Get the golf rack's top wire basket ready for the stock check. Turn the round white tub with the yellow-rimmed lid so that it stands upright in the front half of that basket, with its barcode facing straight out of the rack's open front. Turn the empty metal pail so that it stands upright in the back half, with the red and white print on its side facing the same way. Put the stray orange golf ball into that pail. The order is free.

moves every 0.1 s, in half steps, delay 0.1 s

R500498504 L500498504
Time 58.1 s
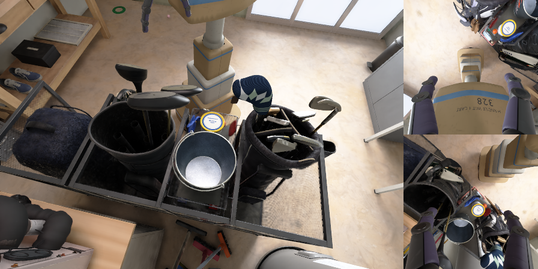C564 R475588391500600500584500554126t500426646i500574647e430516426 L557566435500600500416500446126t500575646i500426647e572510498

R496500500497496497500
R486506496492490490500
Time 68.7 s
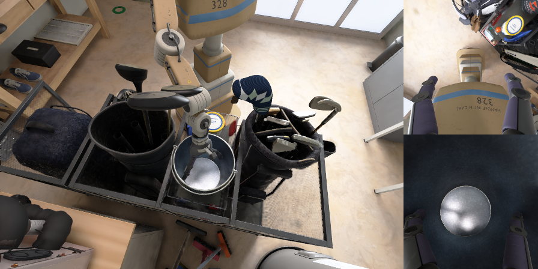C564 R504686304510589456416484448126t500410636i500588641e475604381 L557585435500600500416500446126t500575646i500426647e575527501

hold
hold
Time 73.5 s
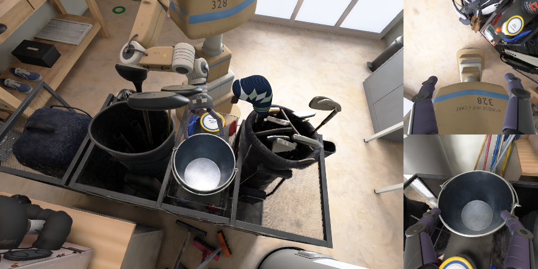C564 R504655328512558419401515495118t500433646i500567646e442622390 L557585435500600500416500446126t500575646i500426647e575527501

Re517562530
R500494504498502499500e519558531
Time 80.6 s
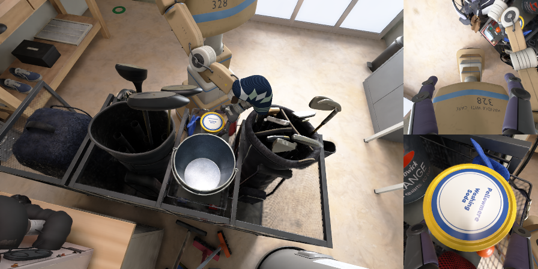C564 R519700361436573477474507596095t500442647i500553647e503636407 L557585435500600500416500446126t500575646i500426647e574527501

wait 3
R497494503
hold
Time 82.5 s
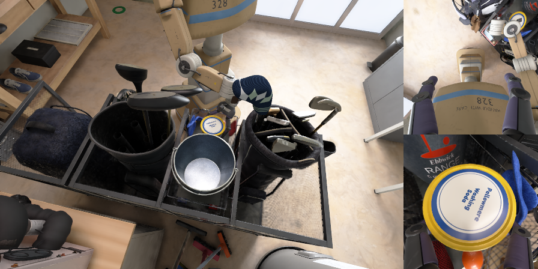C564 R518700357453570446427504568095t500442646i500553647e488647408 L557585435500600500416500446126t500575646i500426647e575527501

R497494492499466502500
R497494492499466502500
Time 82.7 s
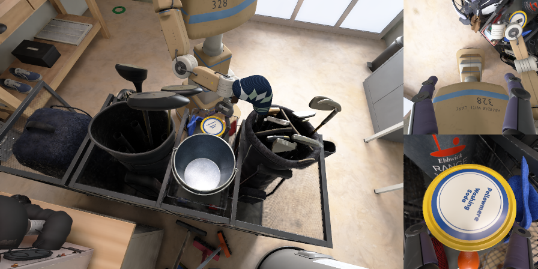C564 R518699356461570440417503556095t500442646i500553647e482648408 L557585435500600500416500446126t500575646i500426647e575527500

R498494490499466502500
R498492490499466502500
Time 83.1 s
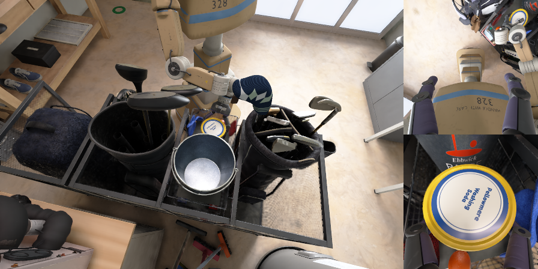C564 R517699354473569433408501538095t500442646i500553647e477648406 L557585435500600500416500446126t500575646i500426647e575527500

R500494496498488499500
R501494498
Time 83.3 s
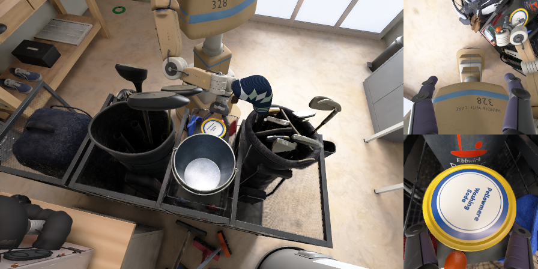C564 R517699353477569431405501532095t500442646i500553647e474648404 L557585435500600500416500446126t500575646i500426647e575527500

hold
hold
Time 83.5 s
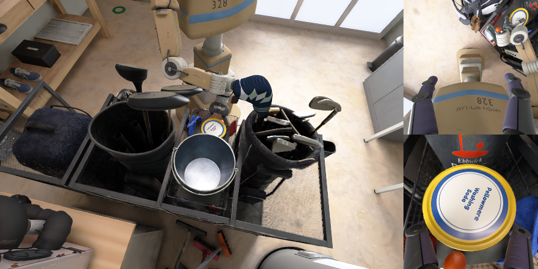C564 R517699353478569431405501531095t500442646i500553647e473647404 L557585435500600500416500446126t500575646i500426647e575527500

R501494503499498497500t500514501i500478499
R500496504t500505501i500493501
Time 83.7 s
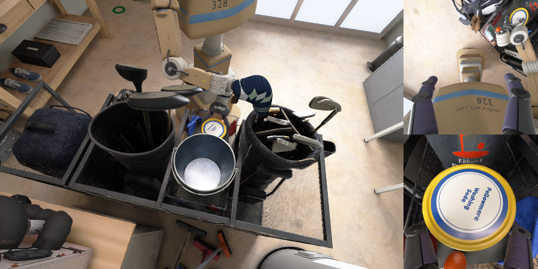C564 R517699353478569431405501531095t500442646i500553647e473647404 L557585435500600500416500446126t500575646i500426647e575527500

Rt500499500i500501500
R500498504501500498500t500497500i500504500
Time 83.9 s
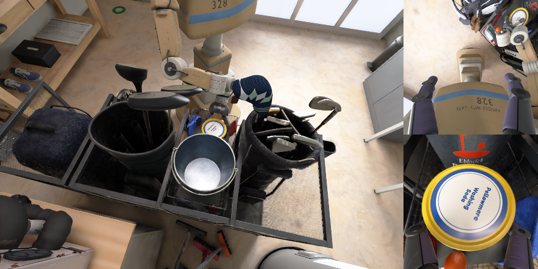C564 R518699353479569431405501530097t500440646i500553647e473647404 L557585435500600500416500446126t500575646i500426647e575527501

R500498504502500496500t500496500i500506500
R501500507500498496500t500494500i500510500
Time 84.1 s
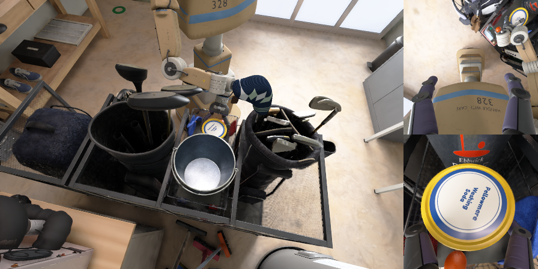C564 R518699353479570431405501530100t500438646i500555647e473647404 L557585435500600500416500446126t500575646i500426647e575527501

R504506515501496494500t500497500
R508510521502494490500t500500499i500505500
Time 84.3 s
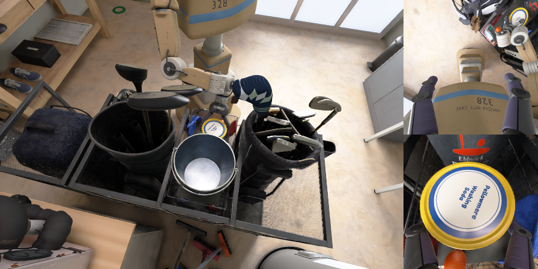C564 R518700354481570431405503530110t500434646i500561647e472647403 L557585435500600500416500446126t500575646i500426647e575527501

R513514533506490483500t500502500
R515514538507486481500e459490488
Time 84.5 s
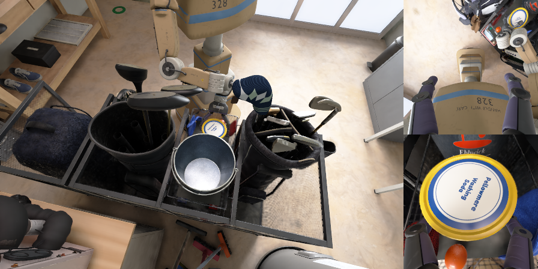C564 R519702356486571431404507527112t500435646i500563647e470647403 L557585435500600500416500446126t500575646i500426647e575527501

R514512535508488484500e466490488
R512508527507490485500e476490489
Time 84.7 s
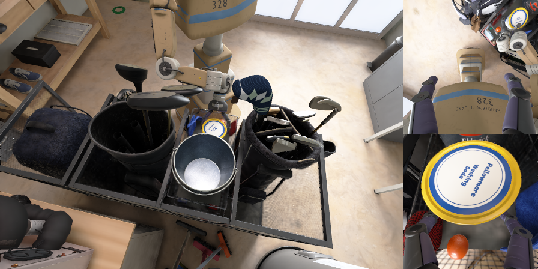C564 R521704360494574433403513523112t500435646i500564647e466646402 L557585435500600500416500446126t500575646i500426647e575527501

R507502514e491492491
Re497496497
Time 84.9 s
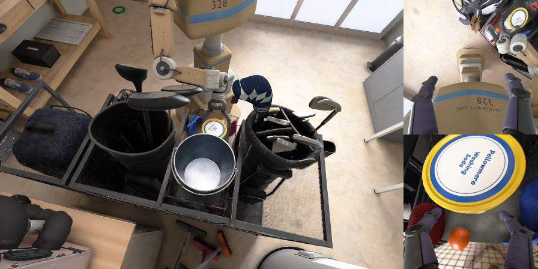C564 R522705362500575434404517520112t500435646i500564647e464645401 L557585435500600500416500446126t500575646i500426647e575527501

hold
hold
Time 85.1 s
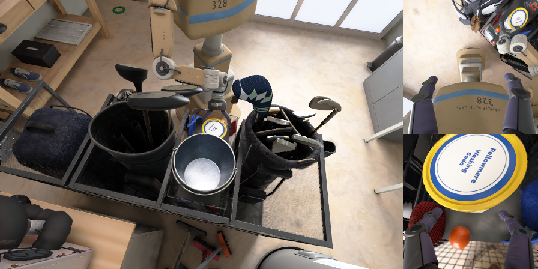C564 R522705362500575434404517520112t500436646i500564647e463645401 L557585435500600500416500446126t500575646i500426647e575527501

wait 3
R501496503
hold
hold
R502498505503498499500t500512500i500489500
R505500509503496497500
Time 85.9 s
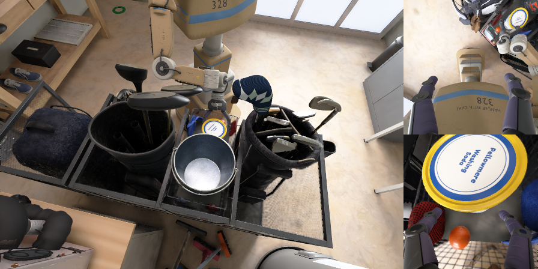C564 R522705362500576434404517520112t500436646i500564647e463645401 L557585435500600500416500446126t500575646i500426647e575527501

R504500511503496497500t500510500i500489500
R506502511504496495500t500505500i500489500
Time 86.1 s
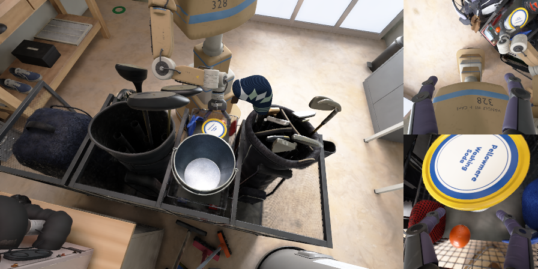C564 R522705363501577436403518519095t500444646i500556647e463645401 L557585435500600500416500446126t500575646i500426647e575527501

R506502511507496494500t500504500i500489500
R507502510507494494500t500504500i500489500
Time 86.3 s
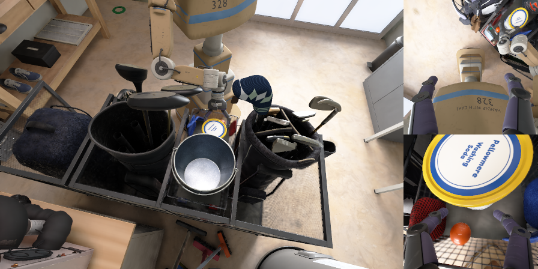C564 R523706364503577437403519518086t500448646i500551647e462644400 L557585435500600500416500446126t500575646i500426647e575527501

R507502510509494495500t500506500i500496500
R507502510509494495500t500508500i500495500
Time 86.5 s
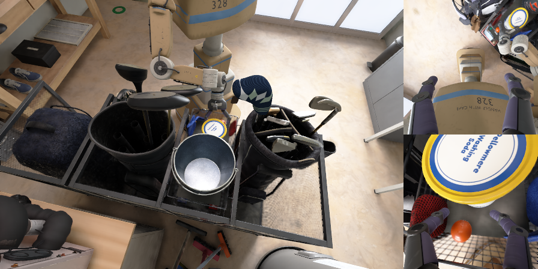C564 R524707365506579439404520517077t500450646i500544647e461643400 L557585435500600500416500446126t500575646i500426647e575527501

R507502510509494495500t500508500
R507500510509494495500t500499500i500493499
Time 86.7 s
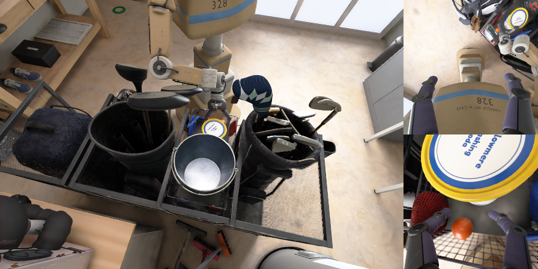C564 R524707366509581442404522515071t500455646i500542647e460643399 L557585435500600500416500446126t500575646i500426647e575527501

R509500509509496495500t500503500i500499500
R507500508511496496500t500506499i500492499
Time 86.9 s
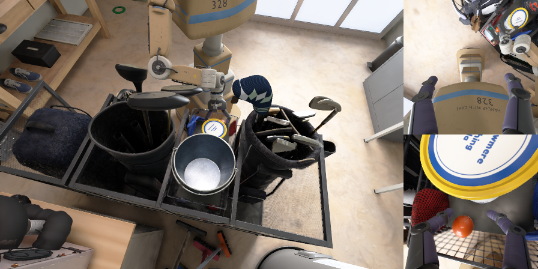C564 R525708366511583445404523514064t500458646i500539647e460642399 L557585435500600500416500446126t500575646i500426647e575527501

R507500508511494496500t500504500i500502500
R506502507512494497500i500502500
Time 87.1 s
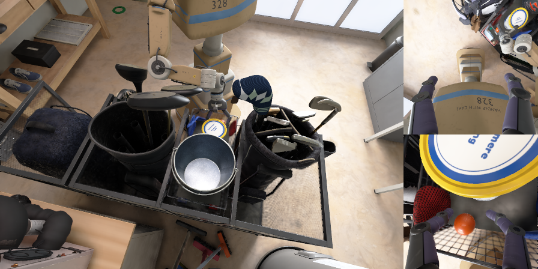C564 R526708367513584448404524514061t500460646i500537647e459642398 L557585435500600500416500446126t500575646i500426647e575527501

R506500507512496497500
R507500508512496497500
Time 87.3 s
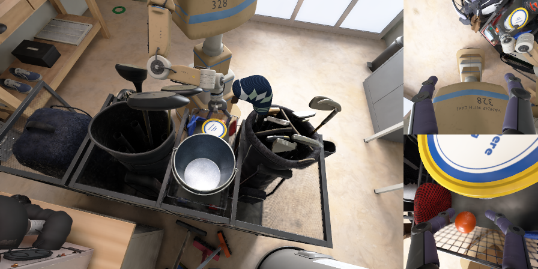C564 R527709368516587453404524512060t500461646i500538646e459641398 L557585435500600500416500446126t500575646i500426647e575527501

R507500508512494497500
R508498506512496497500
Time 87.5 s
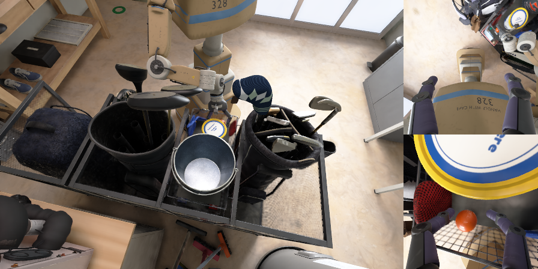C564 R527709368517588456404525512061t500461646i500538647e459641398 L557585435500600500416500446126t500575646i500426647e575527501

R509496509516496499500
R510494511518496499500
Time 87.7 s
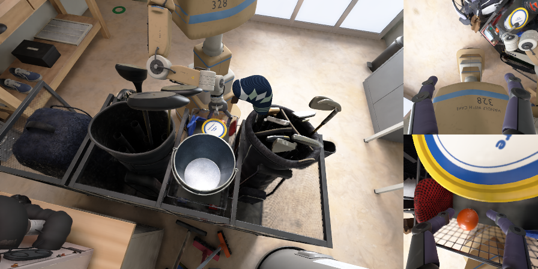C564 R528710369519590461404525512061t500461646i500539647e459641397 L557585435500600500416500446126t500575646i500426647e575527501

R509492509515496500500
R507492508513498501500
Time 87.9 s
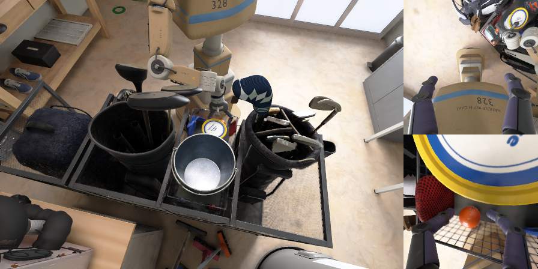C564 R529709370520592467404525512061t500461646i500539647e461640397 L557585435500600500416500446126t500575646i500426647e575527501

R506494507508500502500
hold
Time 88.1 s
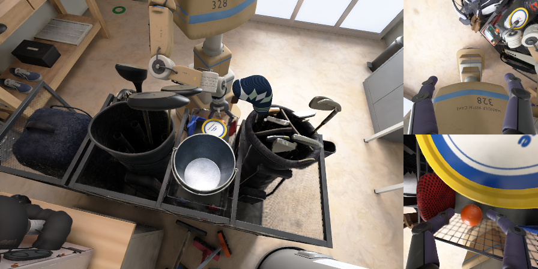C564 R530709371520594471404524512061t500461646i500539647e463640396 L557585435500600500416500446126t500575646i500426647e575527501

hold
hold
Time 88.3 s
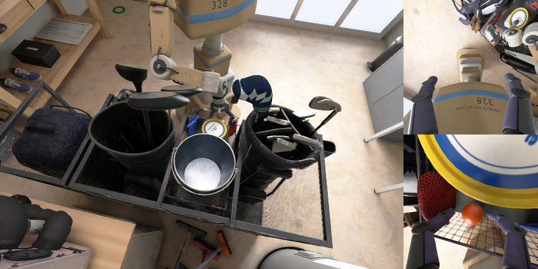C564 R530709371519594473404524513061t500461646i500539647e463639396 L557585435500600500416500446126t500575646i500426647e575527501

Rt500505500i500495500
hold
Rt500505500i500495500
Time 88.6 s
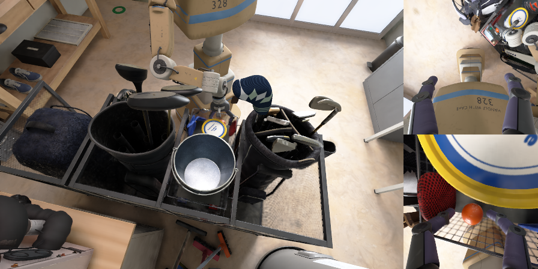C564 R530709371519594473404523513060t500462646i500538647e463639396 L557585435500600500416500446126t500575646i500426647e575527501

Rt500505500i500495500
Rt500505500i500495500
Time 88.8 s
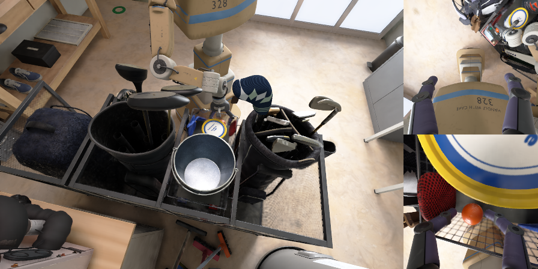C564 R530709371519594473404523513053t500465646i500534647e463639396 L557585435500600500416500446126t500575646i500426647e575527501

Rt500505500i500495500
Rt500505500i500495500
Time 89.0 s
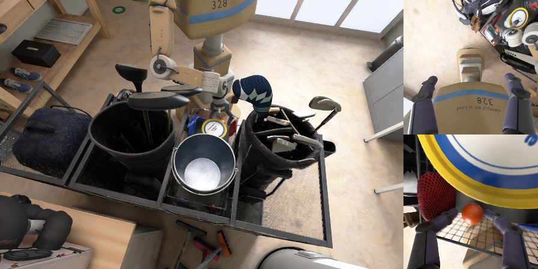C564 R530709371519594473404523513047t500468646i500532647e463639396 L557585435500600500416500446126t500575646i500426647e575527501

Rt500505500i500495500
Rt500506500i500495500
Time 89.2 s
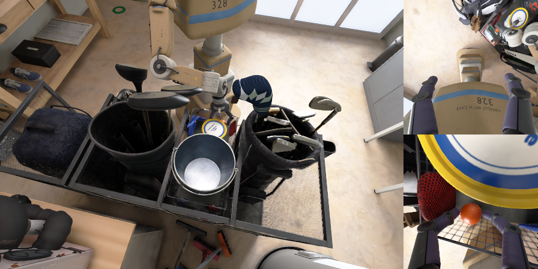C564 R530709371519594473404523513042t500471646i500529647e463639396 L557585435500600500416500446126t500575646i500426647e575527501

Rt500504499i500495499
Rt500508497i500487496
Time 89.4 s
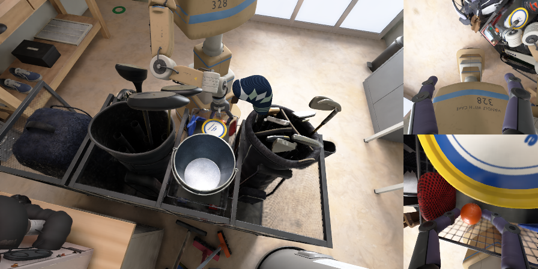C564 R530709371519594473404523513039t500473647i500529647e463639396 L557585435500600500416500446126t500575646i500426647e575527501

Rt500513495i500480493
Ri500480494
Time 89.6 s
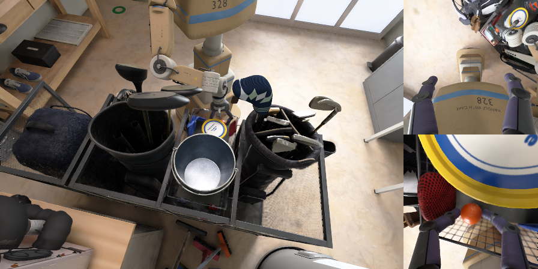C564 R530709371519594473404523513038t500473646i500528647e463639396 L557585435500600500416500446126t500575646i500426647e575527501

Rt500514496i500480494
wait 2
R503484503499498497500
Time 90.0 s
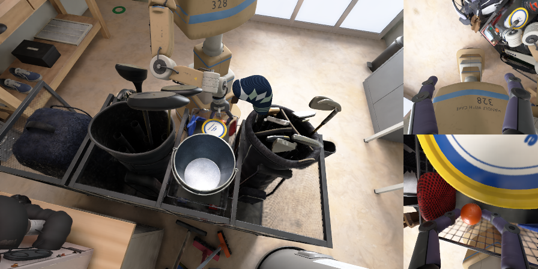C564 R530709371519594473404523513037t500474646i500527646e463639396 L557585435500600500416500446126t500575646i500426647e575527501

R505470504499494493500
R509450504497492488500
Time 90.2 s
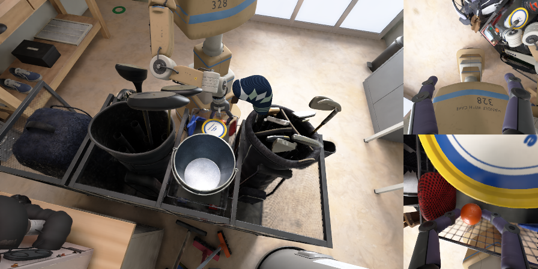C564 R531708371520594473404524512037t500474646i500527646e463639396 L557585435500600500416500446126t500575646i500426647e575527501

R513430506495488482500e467468480
R513406501490484478500e456450471
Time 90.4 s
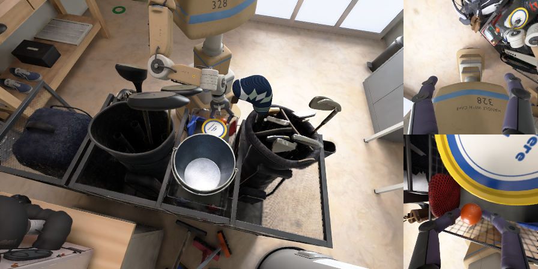C564 R532702371527592472405530508037t500474646i500527646e459636394 L557585435500600500416500446126t500575646i500426647e575527501

R508392497486482478500e450442470
R501390487481482480500
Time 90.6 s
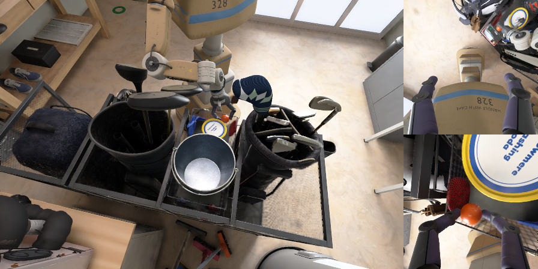C564 R533694371534590471407536503037t500474646i500527646e456633392 L557585435500600500416500446126t500575646i500426647e575527501

R494390475476482485500
R484396459472484494500e462440482
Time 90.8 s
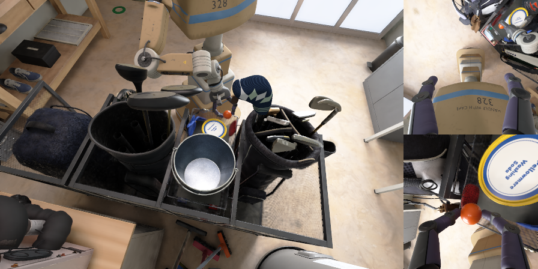C564 R533680369544583466411544491037t500474646i500527646e449625389 L557585435500600500416500446126t500575646i500426647e575527501

R477406445471488502500e469438481
R470418431470492508500e472442485
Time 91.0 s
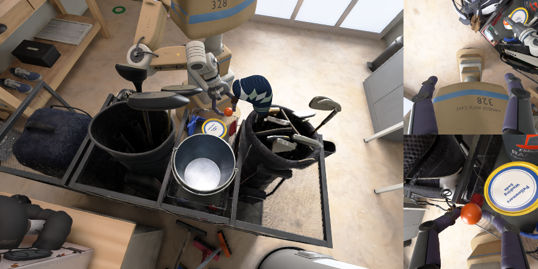C564 R532672366547580462412544484037t500474646i500527646e447622388 L557585435500600500416500446126t500575646i500426647e575527501

R466434420469494514500e481448489
R463448412471496520500e491458491
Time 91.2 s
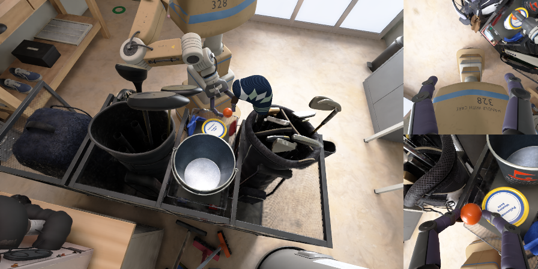C564 R529663358546576455411540477037t500474646i500527646e444615387 L557585435500600500416500446126t500575646i500426647e575527501

R462460405476498524500
R463476404478502527500
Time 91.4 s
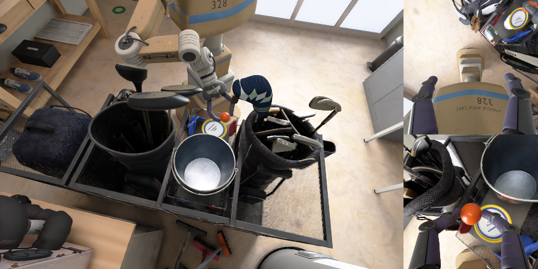C564 R525658348542574448409531471037t500474646i500527646e443610386 L557585435500600500416500446126t500575646i500426647e575527501

R462490401481502531500
R464508402485504533500
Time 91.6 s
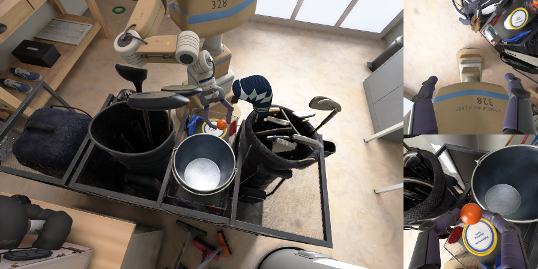C564 R521655337535574442407520469037t500474646i500527646e444608385 L557585435500600500416500446126t500575646i500426647e575527501

R466524403489504533500
R471544411496504531500
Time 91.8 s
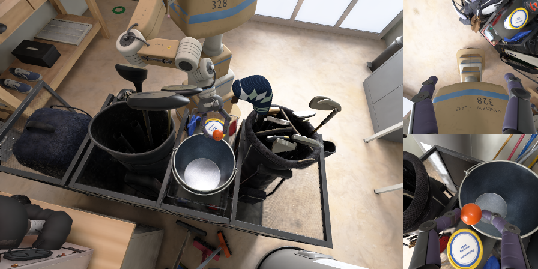C564 R516657324523574437405504470037t500474646i500527646e449607383 L557585435500600500416500446126t500575646i500426647e575527501

R473560421502504529500
R477578436506502525500
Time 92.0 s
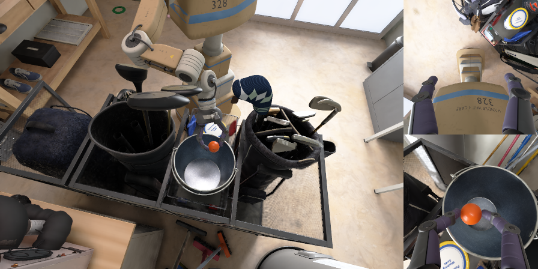C564 R513661316516576437405496470037t500474646i500527646e452607383 L557585435500600500416500446126t500575646i500426647e575527501

R481590451511500518500e568508496
R484600468513498510500e569506499
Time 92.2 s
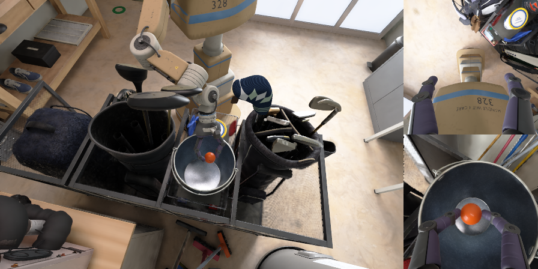C564 R510669309509579439405488471037t500474646i500527646e458608382 L557585435500600500416500446126t500575646i500426647e575527501

R485602480513496506500e577514505
R485590491513494501500e572524511
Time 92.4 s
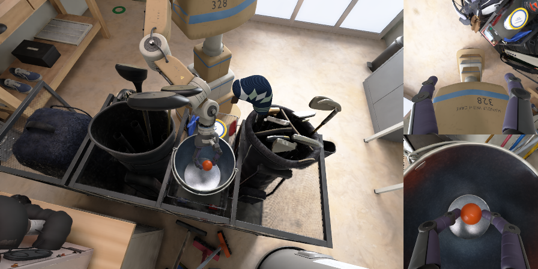C564 R508680305505582444406485469037t500474646i500527646e465609382 L557585435500600500416500446126t500575646i500426647e575527501

R487572499511494496500e565530517
R491556505507494494500e555532519
